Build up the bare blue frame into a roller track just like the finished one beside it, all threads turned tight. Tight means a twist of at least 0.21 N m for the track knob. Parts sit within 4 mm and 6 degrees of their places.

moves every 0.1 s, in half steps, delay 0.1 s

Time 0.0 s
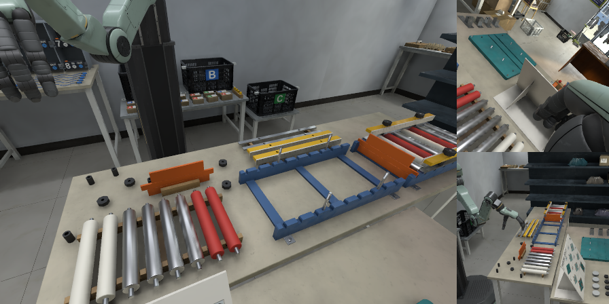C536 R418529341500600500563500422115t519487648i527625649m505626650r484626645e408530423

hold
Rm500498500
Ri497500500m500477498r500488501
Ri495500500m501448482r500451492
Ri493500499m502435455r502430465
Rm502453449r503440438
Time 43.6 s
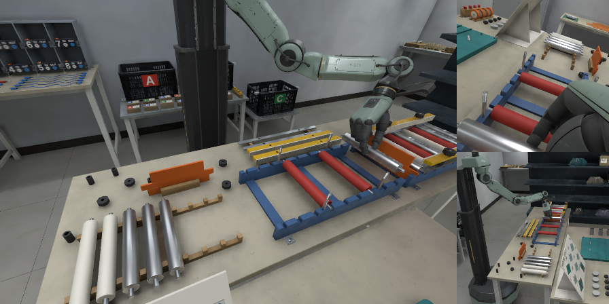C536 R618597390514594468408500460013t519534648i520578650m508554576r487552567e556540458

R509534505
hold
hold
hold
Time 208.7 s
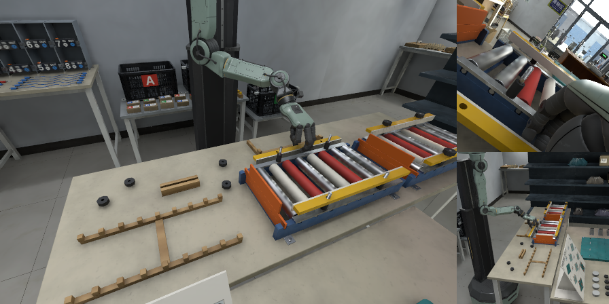C536 R570612415509597479538478410031t520531649i531581650m508581650r487548579e473543487

Rt500504500i499500500
Rt500503499i499497499m500497499
Rt501513496i499492497m499491497r500501498
Rt502522493i499486496m499487495r500500496
Rt502525491i498485495m499486494
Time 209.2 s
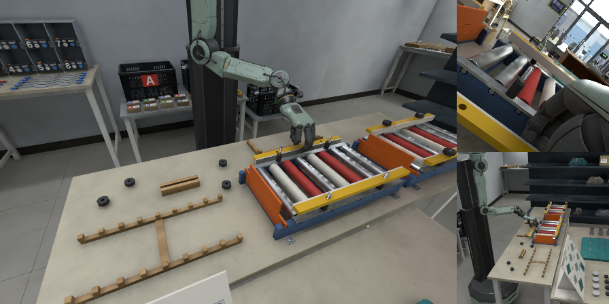C536 R570612415509597479538478410023t520536648i531578650m508578650r487549578e473543487

R498494500r500500496
R498486502t502525491i498486496r500500497
R500474502m499487495r500500497
R500464500r500501497
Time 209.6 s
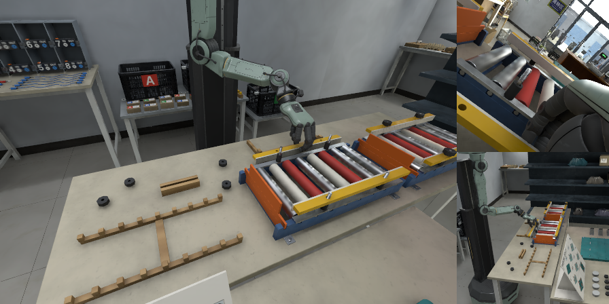C536 R570610415509597479538478410022t520537648i531577650m508577649r487548574e473543487

R499438488
R497412470r500501497
R495400450502500500500
R494406434504500502500m500488496r500501497
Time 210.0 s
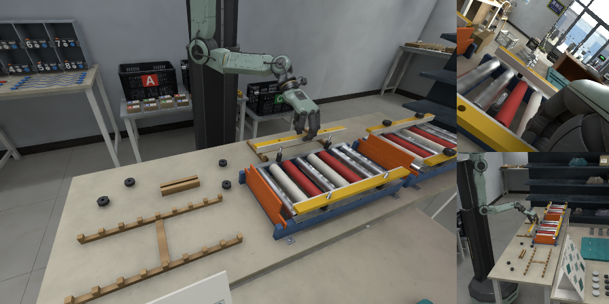C536 R570595411509598480538478410022t520536648i531576650m508577649r487550570e472543488

R493434432504500502500
R494468438504500502500
R496504460502500502500t502526491r499501499
R498526484
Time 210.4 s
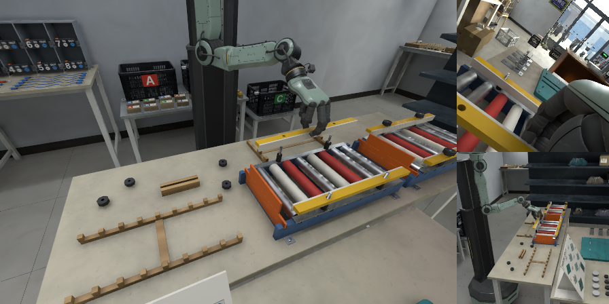C536 R568584397508598484539482410022t520536648i531576650m508577650r487551568e479543484

R498524498
hold
hold
hold
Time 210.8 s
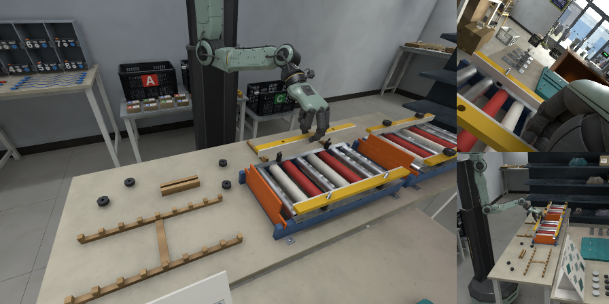C536 R568588396507598483539482410022t520536648i531576650m508577650r486551567e480543484

R500508502498502500500
R498516504496504500500
R499516506
R500510502
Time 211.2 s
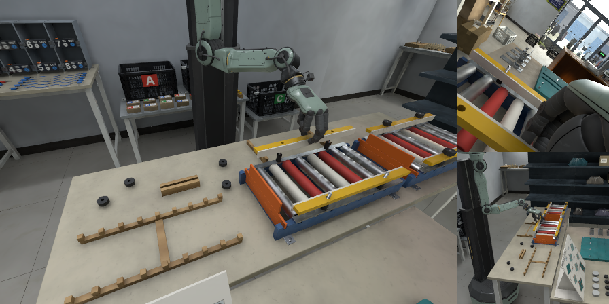C536 R568590396507598481537480409022t520536648i531576650m508577650r486551567e479543484

R500508500
R500508500
R500506500
hold
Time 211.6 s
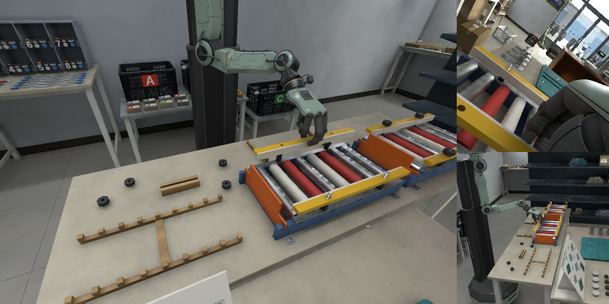C536 R568592397507598481537480409022t520536648i531576650m508577650r486551567e479543484

hold
hold
R498514500
R498528500
R498528500
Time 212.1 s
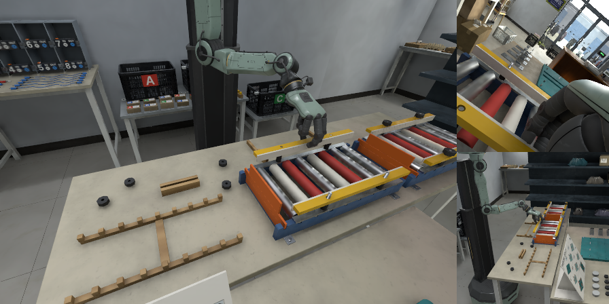C536 R568595397507598481537480409022t520536648i531576650m508577650r486551567e479543484

R500516500
R500508500
hold
hold
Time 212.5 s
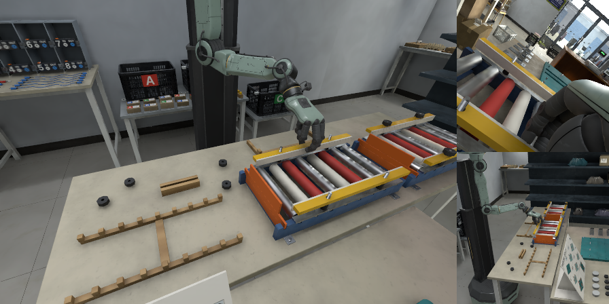C536 R568598396507598481537480409022t520536648i531576650m508577650r486551567e479543484

hold
Rt501513496i499494498m499494497
Rt500499500i500499500m500499500
Ri500501500m500501500
hold
